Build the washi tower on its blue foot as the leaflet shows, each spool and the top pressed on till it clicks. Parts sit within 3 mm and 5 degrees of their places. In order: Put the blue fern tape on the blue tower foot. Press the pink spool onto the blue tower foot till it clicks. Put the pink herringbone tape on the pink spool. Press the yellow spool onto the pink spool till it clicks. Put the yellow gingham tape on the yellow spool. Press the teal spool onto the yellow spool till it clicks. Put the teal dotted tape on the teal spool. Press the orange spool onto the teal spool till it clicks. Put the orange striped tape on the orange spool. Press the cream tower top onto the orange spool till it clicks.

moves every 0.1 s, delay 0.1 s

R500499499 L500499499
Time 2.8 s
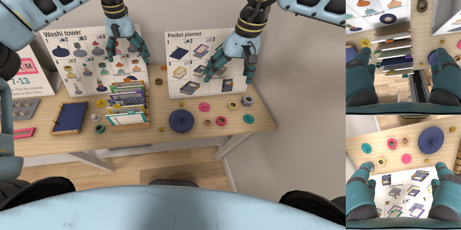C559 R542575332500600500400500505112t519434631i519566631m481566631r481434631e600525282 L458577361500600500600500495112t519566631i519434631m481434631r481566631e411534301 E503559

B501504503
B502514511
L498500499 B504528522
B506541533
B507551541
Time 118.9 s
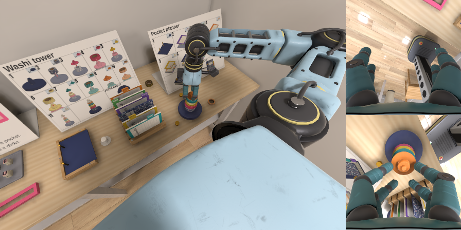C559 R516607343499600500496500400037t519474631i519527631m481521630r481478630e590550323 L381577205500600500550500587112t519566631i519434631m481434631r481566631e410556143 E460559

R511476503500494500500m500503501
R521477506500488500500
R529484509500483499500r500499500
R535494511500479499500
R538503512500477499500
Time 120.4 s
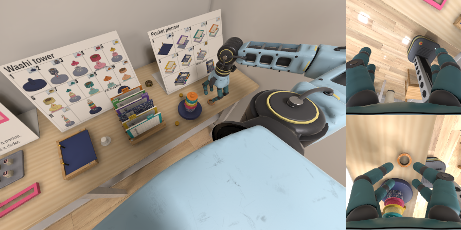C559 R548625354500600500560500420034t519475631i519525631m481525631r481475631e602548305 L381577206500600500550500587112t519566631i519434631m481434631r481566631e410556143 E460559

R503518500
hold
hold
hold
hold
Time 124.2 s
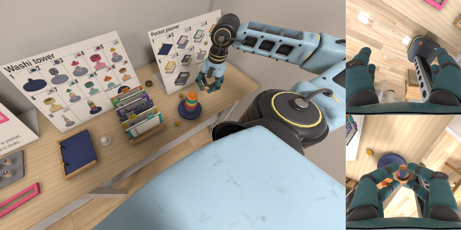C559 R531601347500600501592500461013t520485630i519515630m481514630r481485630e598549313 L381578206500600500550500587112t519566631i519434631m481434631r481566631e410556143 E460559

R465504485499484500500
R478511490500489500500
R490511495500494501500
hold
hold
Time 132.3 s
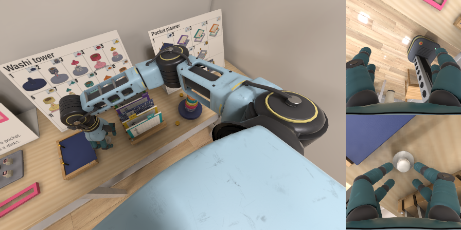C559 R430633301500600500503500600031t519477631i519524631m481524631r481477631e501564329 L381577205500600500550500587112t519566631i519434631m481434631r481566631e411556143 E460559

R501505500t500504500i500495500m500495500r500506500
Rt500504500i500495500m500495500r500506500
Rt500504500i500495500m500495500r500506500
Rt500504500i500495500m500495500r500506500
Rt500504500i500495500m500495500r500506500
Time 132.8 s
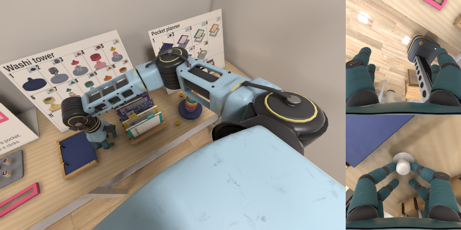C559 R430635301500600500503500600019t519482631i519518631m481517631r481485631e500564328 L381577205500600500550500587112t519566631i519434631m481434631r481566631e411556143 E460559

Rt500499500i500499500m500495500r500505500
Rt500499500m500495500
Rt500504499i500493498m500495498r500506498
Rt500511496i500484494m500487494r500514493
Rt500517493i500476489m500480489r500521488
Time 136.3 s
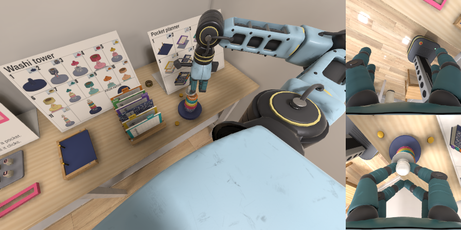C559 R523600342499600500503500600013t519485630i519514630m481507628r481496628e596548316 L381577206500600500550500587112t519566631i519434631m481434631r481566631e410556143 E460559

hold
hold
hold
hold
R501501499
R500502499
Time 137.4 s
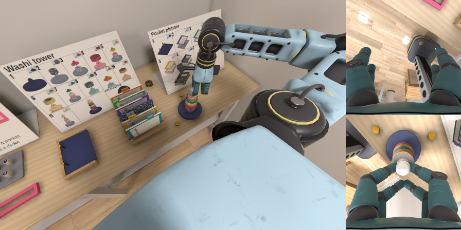C559 R525604342500600500503500600013t519485630i519514630m481507628r481496628e596548315 L381578206500600500550500587112t519566631i519434631m481434631r481566631e410556143 E460559

hold
hold
hold
R500502500
R500504500
R500506499
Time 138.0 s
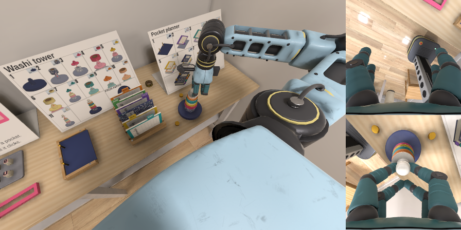C559 R525605342500600500504500600013t519485630i519514630m481507628r481496628e596548315 L381578206500600500550500587112t519566631i519434631m481434631r481566631e410556143 E460559

R501507499
R501508499
hold
R501504499
R501501500
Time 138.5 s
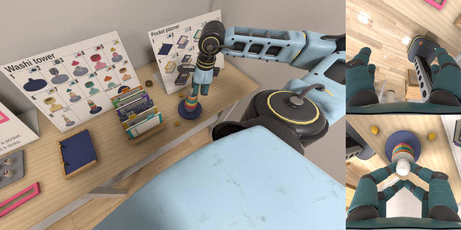C559 R525605343499600501504499600013t519486630i519515630m481507628r481496628e597548315 L381578206500600500550500587112t519566631i519434631m481434631r481566631e410556144 E460559

R500499500
R500497500
hold
hold
hold
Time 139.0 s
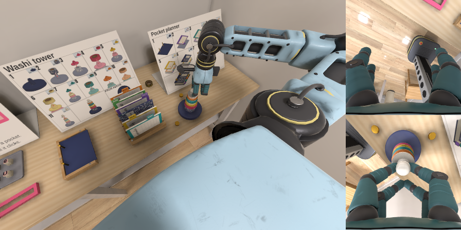C559 R525605342500600500503500600013t519485630i519514630m481507628r481496628e596548315 L381577205500600500550500587112t519566631i519434631m481434631r481566631e410556143 E460559

R501498499t500511497i500482493m500488494r500512494
Rt500504499i500494498m500496498r500504498
Rt500499500i500501500m500501500r500499500
Rt500497499i500503499m500503500r500497500
Rt500495499i500505499m500505500r500495500
Rt500482500i500518500m500520502r500477502
Rt500471500i500527500m500529502r500469502
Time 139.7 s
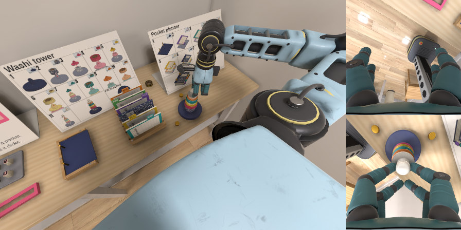C559 R525605342500600500503500600027t519478630i519521630m481513629r481489629e596548315 L381578206500600500550500587112t519566631i519434631m481434631r481566631e410556143 E460559

Rt500481501i500520501m500526502r500472502
Rt500492500i500511500r500482500
R500498499m500508500r500491500
R500492499m500504500
R500485499
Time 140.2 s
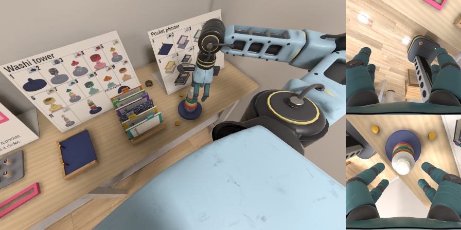C559 R525604342500600500503500600065t519459631i519541631m481539631r481461631e596548315 L381578205500600500550500587112t519566631i519434631m481434631r481566631e410556143 E460559

R497478497
R491473493
R480470486
R469468479
R461469474
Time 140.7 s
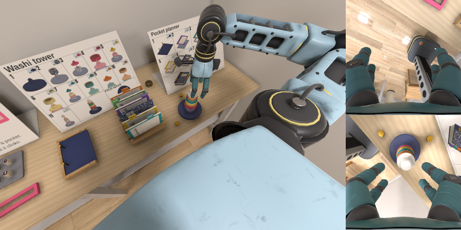C559 R520594339500600500503500600065t519460631i519541631m481540631r481460631e593548319 L381577206500600500550500587112t519566631i519434631m481434631r481566631e410556143 E460559

R457472471
R460477473e461496533
R465482476e465494527
R474486481
R481490486
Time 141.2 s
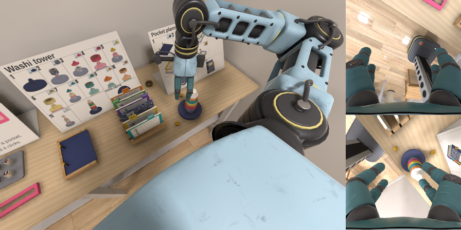C559 R505585329500600500503500600065t519460631i519541631m481540631r481460631e580547332 L381578205500600500550500587112t519566631i519434631m481434631r481566631e411556143 E460559

R489493491
hold
hold
hold
hold
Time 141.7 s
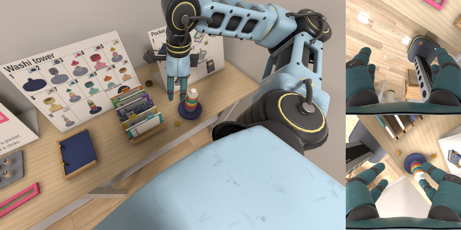C559 R502583327500600500504500600065t519460631i519541631m481540631r481460631e576546334 L381577205500600500550500587112t519566631i519434631m481434631r481566631e411556143 E460559

hold
hold
hold
hold
hold
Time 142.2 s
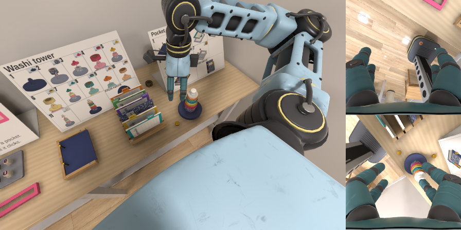C559 R502583327500600500503500600065t519460631i519541631m481540631r481460631e576546334 L381578205500600500550500587112t519566631i519434631m481434631r481566631e411556143 E460559

hold
hold
hold
hold
hold
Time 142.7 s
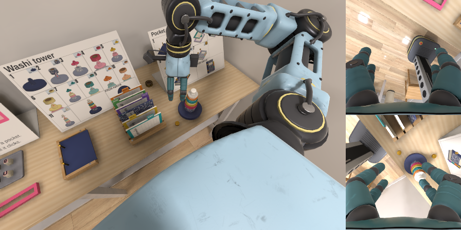C559 R502583327500600500503500600065t519460631i519541631m481540631r481460631e576546334 L381577205500600500550500587112t519566631i519434631m481434631r481566631e411556143 E460559

done
